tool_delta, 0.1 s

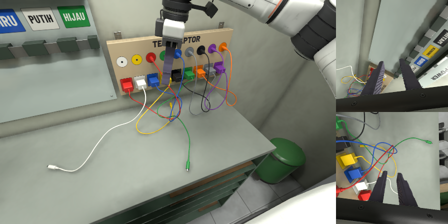R -7 238 416, -14 99 1, -4 0 -100, 26. L -491 251 169, 14 12 98, -56 -81 18, 40. Base. Head -22 43. Camera 496, 0 68 73, 100 0 0

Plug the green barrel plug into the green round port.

R513522517491500472500 L500500500 B500500500 E500500
